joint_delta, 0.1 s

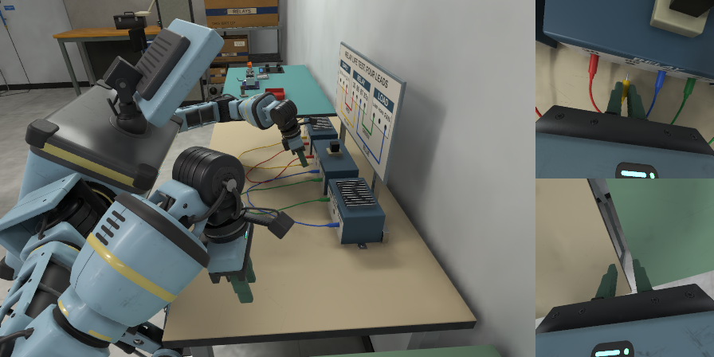R joints 143 77 -78 119 104 -110 51, 410 -391 1053, 17 -2 -99, -11 -99 0, 28. L joints 113 51 -74 101 70 -87 49, 601 281 900, 36 1 -93, 1 -100 0, 11. Torso joints 337. Base. Camera 442 -736 1467, 2 85 -53, 100 -4 -3

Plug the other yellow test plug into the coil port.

L499495501488496505492489 B500500500
